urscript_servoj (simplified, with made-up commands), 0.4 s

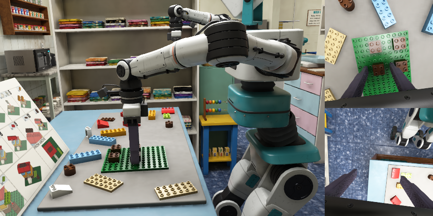R joints -7 114 30 112 -59 100 -147, 341 -377 1080, 0 0 -100, 0 100 0, 128. L joints 108 51 -117 96 -80 76 47, 483 289 876, 0 0 -100, 10 -100 0, 64. Torso joints 322. Base. Camera 369 1077 1222, 3 -97 -25, -100 -3 -3
right: servoj([-0.1250, 1.9859, 0.5247, 1.9562, -1.0372, 1.7423, -2.5708])
right: rq_move(0)
left: servoj([1.8796, 0.8829, -2.0362, 1.6781, -1.3927, 1.3338, 0.8277])
left: rq_move(128)
set_torso([0.322])
set_base([0.000, 0.000, 0.0000])

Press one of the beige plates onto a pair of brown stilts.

left: servoj([1.9157, 0.8900, -2.0148, 1.6679, -1.3660, 1.3849, 0.8229])
set_base([0.000, 0.000, -0.0001])
